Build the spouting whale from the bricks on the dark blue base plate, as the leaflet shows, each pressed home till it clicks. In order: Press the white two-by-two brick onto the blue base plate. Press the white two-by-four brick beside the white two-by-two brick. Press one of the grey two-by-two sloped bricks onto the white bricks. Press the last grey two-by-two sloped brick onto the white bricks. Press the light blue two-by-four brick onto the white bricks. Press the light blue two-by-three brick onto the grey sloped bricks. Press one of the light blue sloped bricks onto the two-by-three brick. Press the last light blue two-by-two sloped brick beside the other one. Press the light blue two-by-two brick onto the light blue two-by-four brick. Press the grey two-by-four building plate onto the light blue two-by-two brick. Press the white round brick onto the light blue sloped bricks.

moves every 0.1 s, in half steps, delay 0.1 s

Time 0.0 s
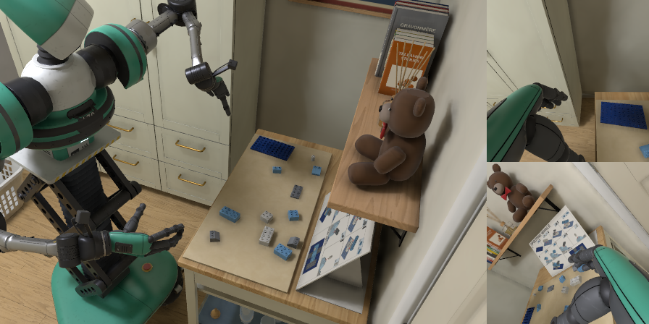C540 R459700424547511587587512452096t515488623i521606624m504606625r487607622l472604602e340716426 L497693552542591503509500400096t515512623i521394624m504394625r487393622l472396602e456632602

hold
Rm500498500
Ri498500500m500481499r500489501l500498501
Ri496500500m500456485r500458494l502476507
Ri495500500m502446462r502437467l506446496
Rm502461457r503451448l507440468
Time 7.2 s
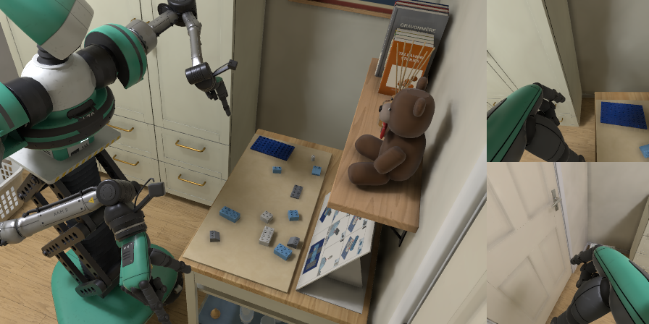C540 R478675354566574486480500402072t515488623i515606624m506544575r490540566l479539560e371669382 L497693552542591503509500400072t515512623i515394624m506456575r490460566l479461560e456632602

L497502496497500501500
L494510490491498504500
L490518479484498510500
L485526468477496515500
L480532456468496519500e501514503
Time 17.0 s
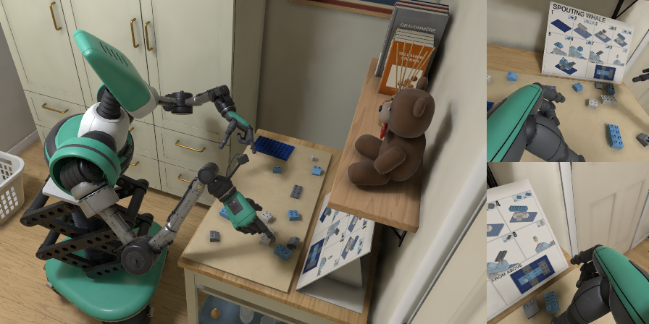C540 R528728447564574519528500404072t515488623i515606624m506544575r490540566l479539560e438756437 L508727532487564425401500517072t515512623i515394624m506456575r490460566l479461560e447746629

L527518469500510500500t500489502i500511502
L545532447502518501500t500489501i500511501
L561544430503524499500t500489500i500512500
L567548422501528498500t500491499i500510499
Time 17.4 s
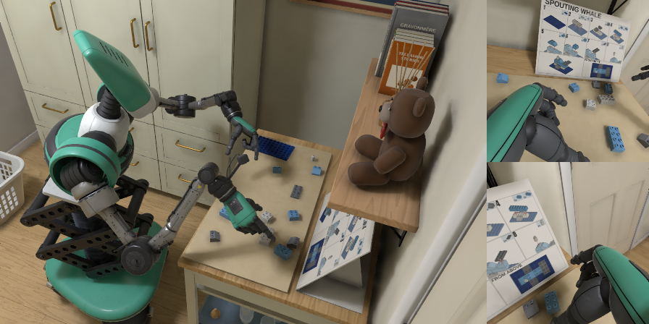C540 R528728447564574519528500404072t515488623i515606624m506544575r490540566l479539560e438756437 L515732524480565427404499526054t515501625i515407626m506456575r490460566l479461560e455747618

L570548421501528498500t500490500i500510500
L570548421501526498500t500496500i500505500
L568550420501526498500t500496500i500503500
L563548422501524498500t500501500
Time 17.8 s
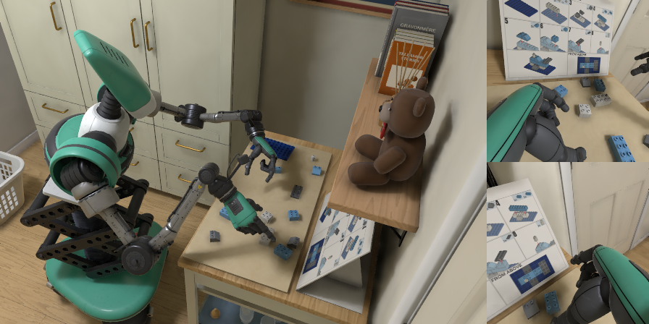C540 R529728447564574519528500404072t515488623i515606624m506544575r490540566l479539560e438756437 L529742508465566433411499546039t515491625i515417625m506456575r490460566l479461560e465744598

L559546425501522498500t500492500i500510500m500500498r500500499l500500499
L542538441501518498500t500498500i500501500m500500499r499500500l501500500
L524528458501510498500m500500501r499500500
L513516480501504498500t500501500m500500501r500500501
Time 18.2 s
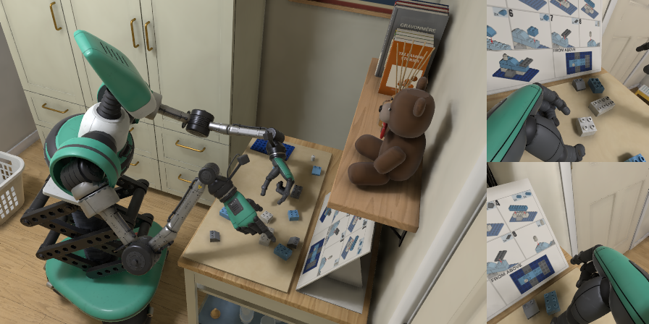C540 R529728447564574519528500404072t515488623i515606624m506544575r490540566l479539560e438756437 L539751494454566440420499560033t515487625i515422625m506456573r490460566l479461559e471735578

hold
hold
hold
L492508485501500498500t500498500i500502500r500500499
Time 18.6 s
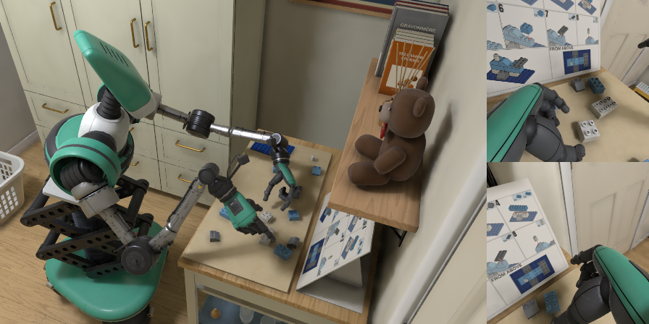C540 R529728447564574519528500404072t515488623i515606624m506544575r490540566l479539560e438756437 L540752492454566441421499561035t515488625i515419625m506456574r490460567l479461560e471734576

L484516469499502497500t500495500i500505500
L480522465t500495500
L481526472t500495500i500505500
L485522481t500496500i500504500
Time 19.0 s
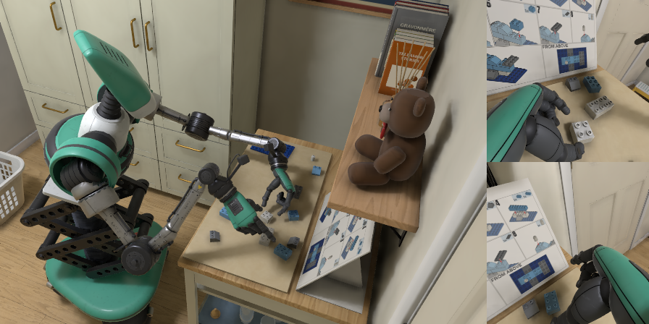C540 R528728447564574519528500404072t515488623i515606624m506544575r490540566l479539560e438756437 L538756487454567441421500562028t515483625i515423625m506456574r490460566l479461560e470737574

L489514487t500496500i500504500
Lt500496500i500504500
Lt499495500i499504500
Lt499495500i499504500
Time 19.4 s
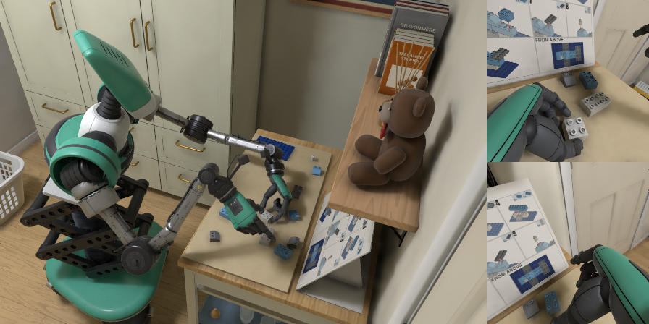C540 R529728447564574519528500404072t515488623i515606624m506544575r490540566l479539560e438756437 L536758484454567441421500562021t515479625i516428625m506456574r490460566l479461560e469739574

Lt500495500i500504500
Lt500495500i500505500
Lt500498500i500502500
Lt501483495i502516495m500500498r500500499l500500499
Lt503468487i505531487m500500497r500500497l500500497
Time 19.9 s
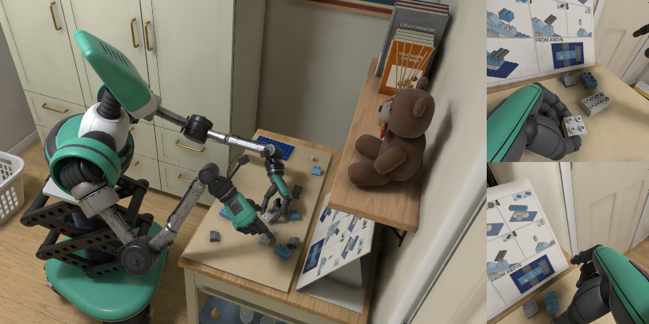C540 R529728447564574519528500404072t515488623i515606624m506544575r490540566l479539560e438756437 L536758484454567441421500562016t515475625i515431626m506456574r490460566l479461560e469739574

L499498502t505458480i507540480m500500497
L502488514500492500500m500500497r500500497l501500497
L503476533500480500500t507460481m500500497r500500497
L505474565500464500500m500500497r500500497l501499498
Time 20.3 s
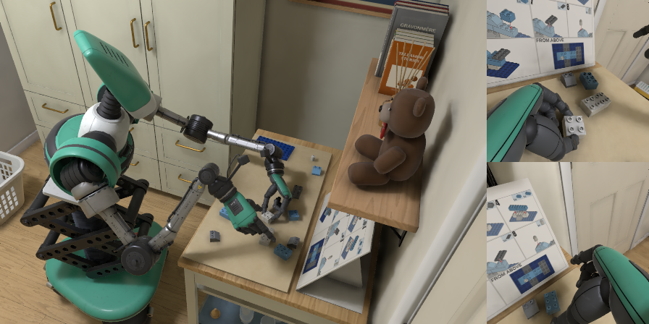C540 R529728447564574519528500404072t515488623i515606624m506544575r490540566l479539560e438756437 L536757486457567439419500558012t512472624i517432625m506456570r490460562l479461556e468741579

L504476592500452500500t509460481i506540480m500500497r500500497l500500498e474542617
L502480605500444500500
L502482605497442501500m500500497r500499497l500500498
L502484605497442501500
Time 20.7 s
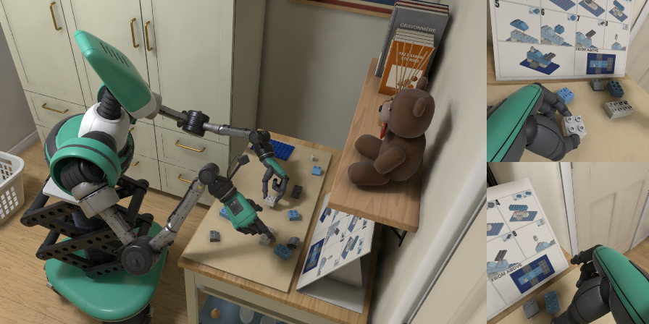C540 R529728447564574519528500404072t515488623i515606624m506544575r490540566l479539560e438756437 L538752505482567428403501525012t515472624i515433625m506456567r490460559l479461554e461749602

L502488605499444502500m500500497l500499498
L505490604499444502500
L507492605499442502500m500499498r499499499l500499499
L507494605500440500500
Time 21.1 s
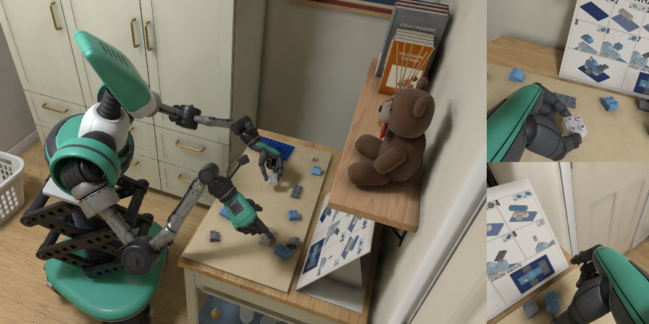C540 R529728447564574519528500404072t515488623i515606624m506544575r490540566l479539560e438756437 L540749527513566426401501484012t517472624i515433625m506456563r490459557l479460552e452753616

L506496602500440500500
L507498600501440503500t504460480r500498499l500499499e475508523
L509500601501440503500
L510502602500440500500
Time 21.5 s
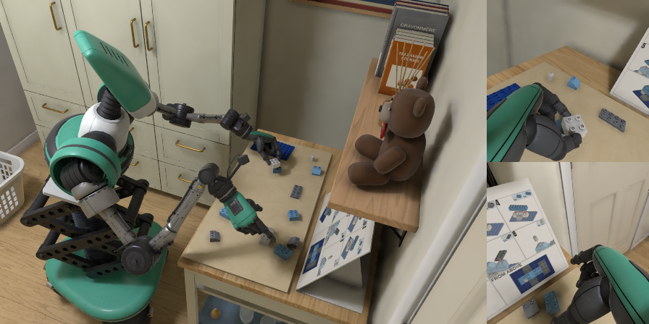C540 R528728447564574519528500404072t515488623i515606624m506544575r490540566l479539560e438756437 L542748549543565438418500443013t517472624i515432625m506455562r490457556l478458551e446755621

L509506601500440500500
L509512601502440501500e493504501
L510518595501444503500e498502499
L507524569501460503500
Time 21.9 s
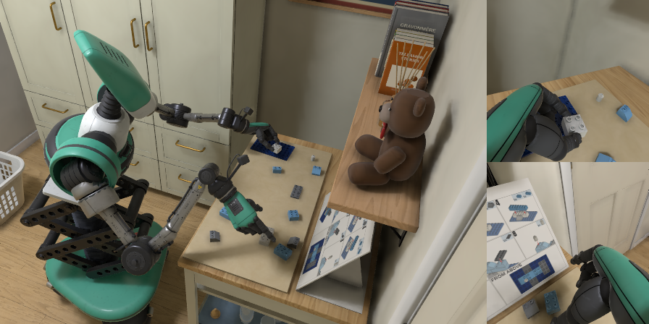C540 R529728447564574519528500404072t515488623i515606624m506544575r490540566l479539560e438756437 L544749571566565461448501414013t517472624i515432625m506455562r490457556l478458550e444756622

L505526539501476503500t503461481
L503518515
L500508504500496500500
hold
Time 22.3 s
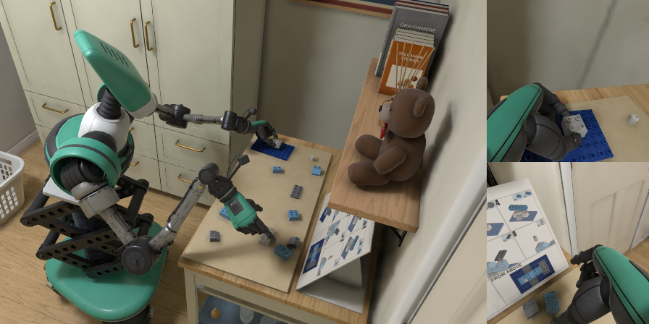C540 R529728447564574519528500404072t515488623i515606624m506544575r490540566l479539560e438756437 L545754579570565471462500408013t517472624i515432625m506455562r490457556l478458550e443757621

hold
hold
hold
L503504499506508501500
L504510497513514502500t502461481
